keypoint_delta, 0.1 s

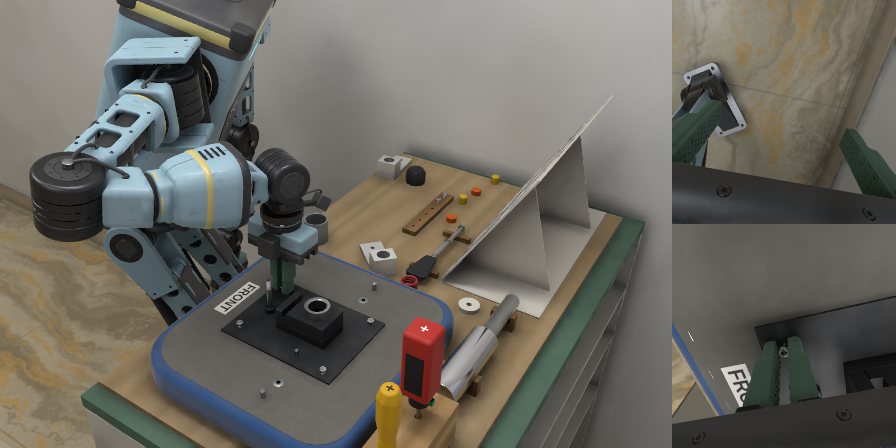R -91 723 942, -3 100 -1, 82 2 -57, 10. L -322 1308 1672, -4 100 9, 56 -6 83, 110. Base. Camera 1648, 0 54 84, 100 0 0

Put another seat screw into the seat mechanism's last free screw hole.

R500500500488499509512500492 L500500500 B500500500
